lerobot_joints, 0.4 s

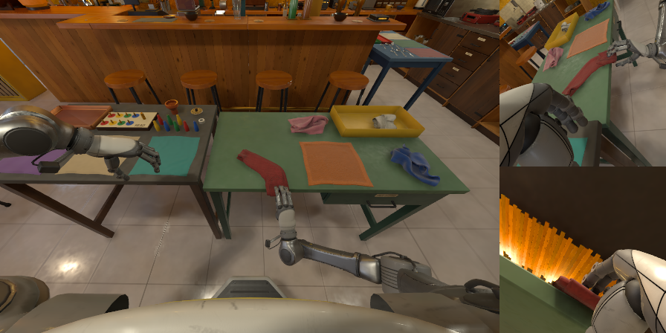R joints 15 32 -73 76 -106 -84 140, 504 -121 776, 99 11 -12, 12 2 99, 63, tips 12 13 134, 25 92 135, 7 93 135, -11 90 131. L joints 47 105 -55 138 107 -37 -20, 451 342 1002, 0 1 -100, -50 87 0, 71, tips 12 -8 134, 25 -94 136, 6 -95 135, -12 -95 131. Torso joints 721. Base. Head 0 50. Camera 130 1 1415, 64 0 -77, 0 -100 0
{"right_j1.pos": 14.8, "right_j2.pos": 32.2, "right_j3.pos": -73.2, "right_j4.pos": 76.0, "right_j5.pos": -106.3, "right_j6.pos": -84.3, "right_j7.pos": 140.4, "right_grip.pos": 61, "right_thumb_x.pos": 12.4, "right_thumb_y.pos": 13.1, "right_thumb_z.pos": 134.1, "right_index_x.pos": 25.0, "right_index_y.pos": 91.5, "right_index_z.pos": 135.3, "right_middle_x.pos": 6.5, "right_middle_y.pos": 92.7, "right_middle_z.pos": 135.3, "right_ring_x.pos": -11.3, "right_ring_y.pos": 90.0, "right_ring_z.pos": 131.5, "left_j1.pos": 47.1, "left_j2.pos": 105.4, "left_j3.pos": -55.0, "left_j4.pos": 137.8, "left_j5.pos": 107.0, "left_j6.pos": -37.2, "left_j7.pos": -20.1, "left_grip.pos": 68, "left_thumb_x.pos": 11.5, "left_thumb_y.pos": -7.6, "left_thumb_z.pos": 134.1, "left_index_x.pos": 25.2, "left_index_y.pos": -94.4, "left_index_z.pos": 135.5, "left_middle_x.pos": 6.4, "left_middle_y.pos": -94.5, "left_middle_z.pos": 135.1, "left_ring_x.pos": -11.5, "left_ring_y.pos": -94.9, "left_ring_z.pos": 131.2, "t1.pos": 721.1, "forward.pos": 0.0, "left.pos": 0.0, "turn_left.pos": 0.0, "pan.pos": -0.1, "tilt.pos": 49.9}

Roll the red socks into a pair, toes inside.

{"right_j1.pos": 14.7, "right_j2.pos": 31.4, "right_j3.pos": -72.6, "right_j4.pos": 75.7, "right_j5.pos": -106.9, "right_j6.pos": -85.8, "right_j7.pos": 139.7, "right_grip.pos": 49, "right_thumb_x.pos": 13.6, "right_thumb_y.pos": 18.1, "right_thumb_z.pos": 134.1, "right_index_x.pos": 25.0, "right_index_y.pos": 83.9, "right_index_z.pos": 135.3, "right_middle_x.pos": 6.6, "right_middle_y.pos": 85.2, "right_middle_z.pos": 135.3, "right_ring_x.pos": -11.3, "right_ring_y.pos": 83.1, "right_ring_z.pos": 131.5, "left_j1.pos": 47.1, "left_j2.pos": 105.4, "left_j3.pos": -55.0, "left_j4.pos": 137.8, "left_j5.pos": 107.0, "left_j6.pos": -37.2, "left_j7.pos": -20.1, "left_grip.pos": 68, "left_thumb_x.pos": 11.3, "left_thumb_y.pos": -7.7, "left_thumb_z.pos": 134.1, "left_index_x.pos": 25.0, "left_index_y.pos": -94.5, "left_index_z.pos": 135.1, "left_middle_x.pos": 6.4, "left_middle_y.pos": -94.5, "left_middle_z.pos": 135.5, "left_ring_x.pos": -11.5, "left_ring_y.pos": -95.1, "left_ring_z.pos": 131.2, "t1.pos": 721.1, "forward.pos": 0.1, "left.pos": 0.0, "turn_left.pos": 0.0, "pan.pos": -0.1, "tilt.pos": 49.9}
